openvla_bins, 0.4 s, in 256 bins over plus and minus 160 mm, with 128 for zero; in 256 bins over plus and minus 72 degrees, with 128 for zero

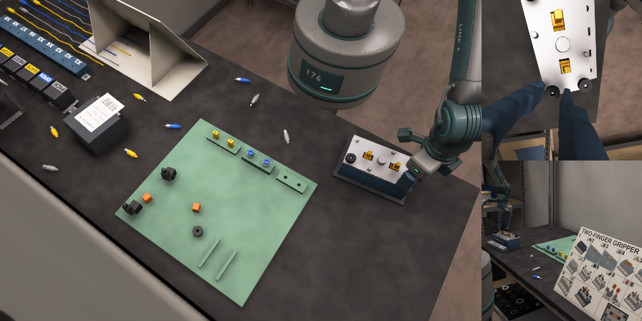R 416 37 793, 13 42 90, 80 -58 15, 30. Base. Camera 810, -1 -49 -87

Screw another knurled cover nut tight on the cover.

119 124 131 127 88 56 95 128 128 128
